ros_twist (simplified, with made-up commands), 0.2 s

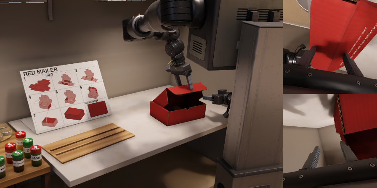R 517 -174 110, 93 27 -23, -28 96 -1, 56. L 495 -13 186, -8 -33 -94, 95 27 -18, 75. Base. Camera -1028 741 741, 89 -30 -34, -31 -95 5

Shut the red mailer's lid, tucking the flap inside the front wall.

right_twist: {linear: {x: 0.140, y: 0.034, z: -0.017}, angular: {x: -0.20, y: 0.60, z: 0.28}}
right_gripper: {position: 0.056}
left_twist: {linear: {x: 0.000, y: 0.000, z: 0.000}, angular: {x: 0.00, y: 0.00, z: 0.00}}
left_gripper: {position: 0.075}
cmd_vel: {linear: {x: 0.000, y: 0.000}, angular: {z: 0.00}}
